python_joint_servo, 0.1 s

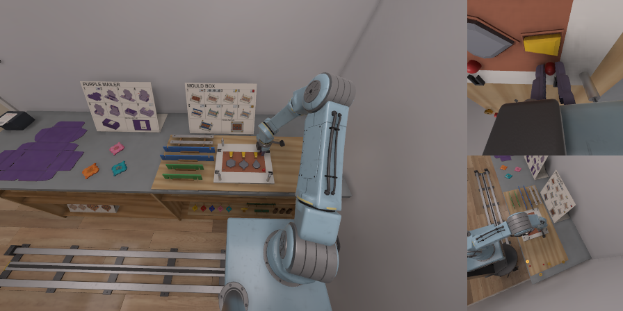R joints 12 52 22 108 -47 33 -75, 553 34 36, 0 0 -100, 97 25 0, 15. Torso joints 524. Base. Head 1 54. Camera 13 186 742, 59 1 -80, 2 -100 0
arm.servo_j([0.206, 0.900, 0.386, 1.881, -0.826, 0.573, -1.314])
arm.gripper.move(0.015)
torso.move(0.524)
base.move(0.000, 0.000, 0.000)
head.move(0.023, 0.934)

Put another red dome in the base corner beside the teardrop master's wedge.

arm.servo_j([0.209, 0.905, 0.391, 1.874, -0.823, 0.587, -1.325])
arm.gripper.move(0.025)
